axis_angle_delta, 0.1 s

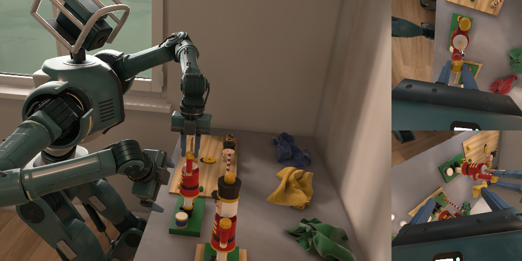R 356 -284 978, 26 63 -73, 10 73 67, 110. L 403 -129 1003, 0 -1 -100, 100 -1 0, 27. Base. Camera 500 -1062 1501, -8 91 -41, 99 11 5

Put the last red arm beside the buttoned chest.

left position: 0.0 0.0 -0.4; gripper: 1.9
base: 0.0 0.0 0.0
